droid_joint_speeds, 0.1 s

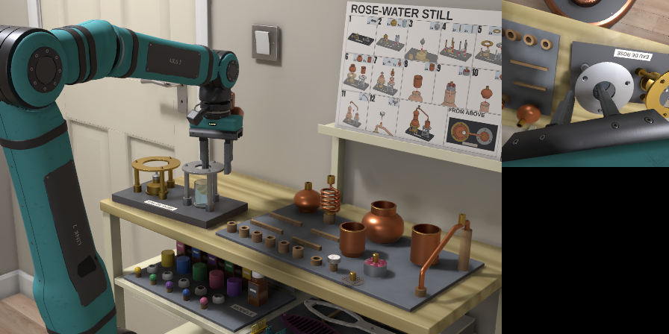R joints -22 -17 120 0 77 -14, 443 154 115, 0 0 -100, -58 81 0, 42. Camera -443 -1133 598, 58 76 -29, 80 -61 0

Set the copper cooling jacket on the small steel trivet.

[0.08, -0.02, -0.12, 0.00, 0.14, -0.08, 0.62]
